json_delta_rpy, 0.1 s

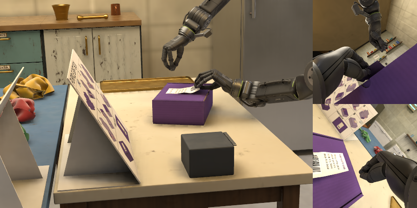R 590 -58 149, 10 9 -99, 75 65 14, 0, tips 11 35 104, 18 42 105, 3 42 104, -10 42 102, -23 44 92. L 489 9 104, 93 3 -37, -37 -1 -93, 0, tips 13 -33 104, 18 -42 105, 4 -43 104, -10 -39 102, -23 -40 92. Base. Camera 214 1699 497, 23 -94 -26, -97 -23 -3

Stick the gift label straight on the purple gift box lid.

{}
